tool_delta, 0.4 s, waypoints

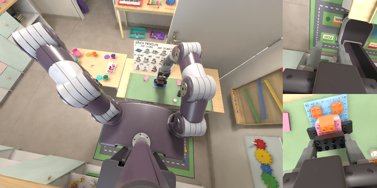R 191 768 455, 0 100 0, 98 0 -18, 62. L -335 690 293, 0 100 0, 99 0 -17, 36. Base. Camera 898, 0 93 36, 100 0 0

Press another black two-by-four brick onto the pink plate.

R501502523500500499490 L500500500501501501500 B500500500
